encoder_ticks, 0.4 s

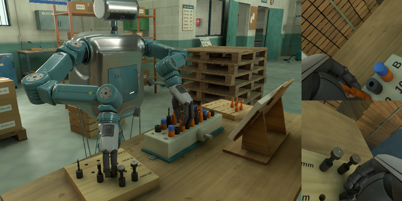R joints 64 56 -60 90 35 -82 80, 577 -439 849, 0 0 -100, 66 -75 0, 17, tips 15 31 124, 24 64 125, 6 62 125. L joints 92 -9 -88 59 48 -71 65, 600 -119 914, 1 -1 -100, -99 17 -1, 10, tips 15 -34 124, 23 -60 125, 7 -59 124. Torso joints 257. Base. Camera 1075 -812 1238, -65 71 -28, 74 67 -2
2773,2691,1369,3070,2443,1120,2957,17,15,31,124,24,64,125,6,62,125,3091,1940,1051,2720,2594,1244,2787,10,15,-34,124,23,-60,125,7,-59,124,257,0,0,2048

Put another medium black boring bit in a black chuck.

2774,2690,1369,3069,2444,1120,2955,0,16,46,119,23,58,123,6,54,122,3088,1941,1051,2719,2594,1243,2785,0,18,-60,113,21,-46,120,6,-47,118,256,0,0,2048
